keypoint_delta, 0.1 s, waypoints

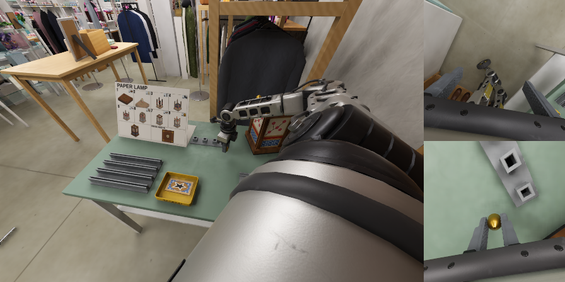R 69 523 475, 0 100 0, 48 0 88, 23. L -410 242 -259, 0 100 0, -20 0 98, 110. Base. Head -50 45. Camera 574, 0 71 71, 100 0 0

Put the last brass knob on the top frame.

R515421509516501518486501482 L501500499 E501500
